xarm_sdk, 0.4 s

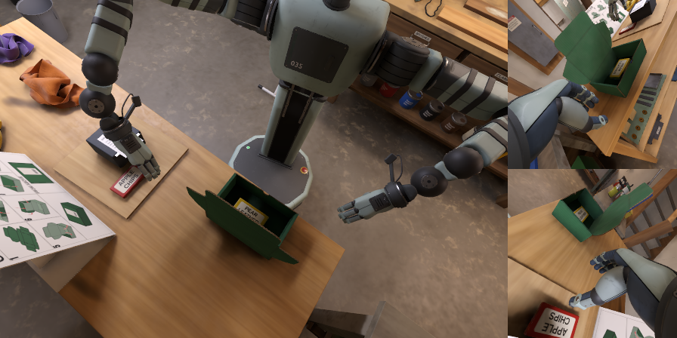R 518 -315 140, 2 -4 -100, 36 93 -3, 68, tips 13 -2 105, 18 80 106, 4 80 105, -10 80 102. L 418 240 161, -1 -22 -98, -76 64 -13, 26, tips 13 -20 104, 17 -59 105, 4 -59 105, -10 -59 102. Base. Camera 740 19 805, -45 -8 -89, -37 92 11
right.set_servo_cartesian([517.6, -315.1, 139.7, -178.3, 1.8, 158.8])
right.set_gripper_position(722)
right.move_thumb(12.8, -1.5, 104.6)
right.move_index(17.6, 79.6, 105.5)
right.move_middle(3.5, 79.5, 105.4)
right.move_ring(-10.3, 80.3, 102.1)
left.set_servo_cartesian([417.7, 240.4, 160.6, -172.2, -9.9, -131.3])
left.set_gripper_position(277)
left.move_thumb(12.8, -19.9, 104.4)
left.move_index(17.3, -58.6, 105.1)
left.move_middle(3.5, -59.0, 105.1)
left.move_ring(-10.5, -59.2, 102.3)
base.move(0.0, 0.0, 0.0)

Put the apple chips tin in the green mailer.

right.set_servo_cartesian([553.7, -361.6, 106.2, -179.6, 0.3, 171.4])
right.set_gripper_position(724)
right.move_thumb(12.9, -1.5, 104.6)
right.move_index(17.6, 79.5, 105.5)
right.move_middle(3.5, 79.7, 105.4)
right.move_ring(-10.3, 80.8, 102.0)
left.set_servo_cartesian([418.1, 240.5, 160.5, -172.1, -10.0, -131.3])
left.set_gripper_position(280)
left.move_thumb(12.6, -19.9, 104.4)
left.move_index(17.3, -58.3, 105.2)
left.move_middle(3.6, -59.0, 105.0)
left.move_ring(-10.4, -58.9, 102.5)
